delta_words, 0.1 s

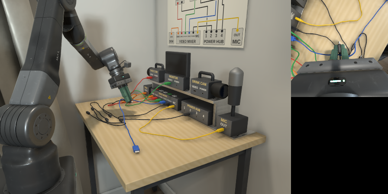R -90 282 977, 38 89 -24, -55 0 -84, 11. Base. Camera 375, -1 27 96, 100 3 0

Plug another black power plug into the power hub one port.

R right 37 up 23 near 6 ccw 11 close 11 B500500500
